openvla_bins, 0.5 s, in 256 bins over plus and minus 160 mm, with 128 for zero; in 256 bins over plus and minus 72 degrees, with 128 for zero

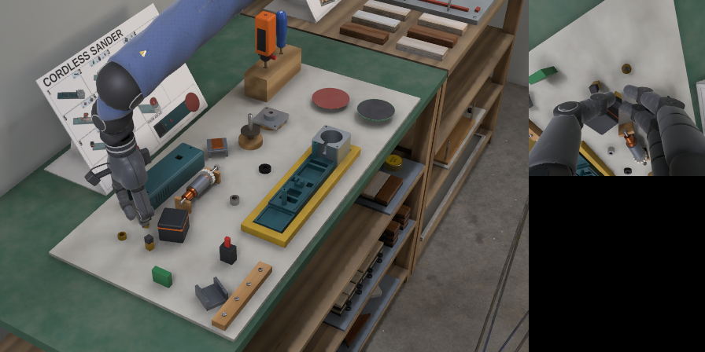R -261 80 1624, 9 76 65, -50 -53 69, 8, tips 0 -14 176, 15 20 178, -15 15 178. Base. Camera 1158, 0 -77 -63

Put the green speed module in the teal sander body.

134 168 94 130 127 129 0 128 127 128 128 128 128 128 129 129 128 128 128
